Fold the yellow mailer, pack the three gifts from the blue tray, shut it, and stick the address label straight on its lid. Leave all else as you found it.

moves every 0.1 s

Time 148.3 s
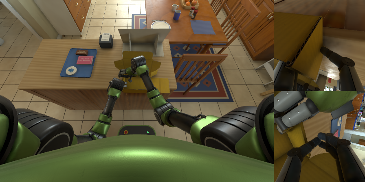C566 R468679364420558511441419501000t500495645i512505646m488504646e540648281 L471699354532584544405527515007t500510644i512486646m488486645e445655244 E500566

R502512500
R501512500
R501511499
R500513499
R500515499t500498501m500497499 Lt500497499i500502500
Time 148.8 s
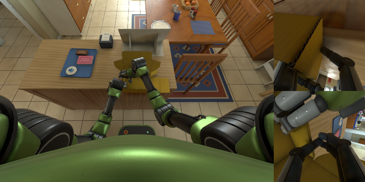C566 R469682365420558513441419501000t500501642i512507647m488506647e541649281 L471699355531584545405527516007t500510644i512486646m488486645e445656245 E500566

R500516499
R500516499 Lm500503500
R500517499t500492504
R500517499t500490504m500495498
R499517499t500489505m500495498
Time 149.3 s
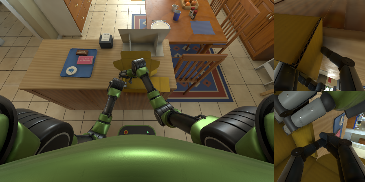C566 R469684365420558513441419501000t500508638i512509648m488508648e541649282 L471699355531584545405527516007t500510644i512487646m488487646e445656246 E500566

R499517499 Lt500496498m500502499
Rm500494498
hold
Rt500486507m500494498
hold
hold
